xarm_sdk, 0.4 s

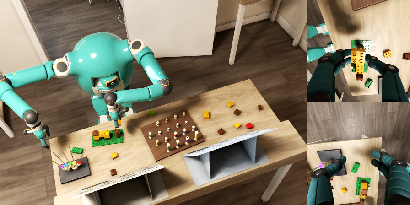R 428 -400 914, 0 0 -100, -100 -1 0, 60, tips 0 -39 145, 12 38 146, -12 38 147. L 417 6 897, -2 0 -100, 99 -16 -2, 25, tips 0 20 144, 12 -22 146, -12 -22 146. Base. Camera 1446 40 2362, -60 11 -79, 26 96 -6
right.set_servo_cartesian([427.7, -400.3, 914.3, 179.8, -0.1, -89.4])
right.set_gripper_position(403)
right.move_thumb(0.0, -39.0, 145.4)
right.move_index(11.5, 37.9, 146.3)
right.move_middle(-11.5, 38.0, 146.6)
left.set_servo_cartesian([417.2, 5.5, 897.0, -178.8, 0.0, 81.0])
left.set_gripper_position(169)
left.move_thumb(0.0, 19.9, 144.0)
left.move_index(11.5, -22.2, 145.8)
left.move_middle(-11.5, -22.4, 145.5)
base.move(0.0, 0.0, 0.0)

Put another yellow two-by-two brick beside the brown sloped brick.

right.set_gripper_position(405)
right.move_thumb(0.0, -39.5, 145.2)
right.move_index(11.5, 38.2, 146.0)
right.move_middle(-11.5, 38.0, 146.3)
left.set_servo_cartesian([412.4, -78.8, 876.0, -178.9, 0.4, 82.1])
left.set_gripper_position(72)
left.move_thumb(0.0, -8.3, 129.7)
left.move_index(11.5, 2.5, 135.9)
left.move_middle(-11.5, 1.3, 136.6)
base.move(-0.1, -0.1, 0.0)
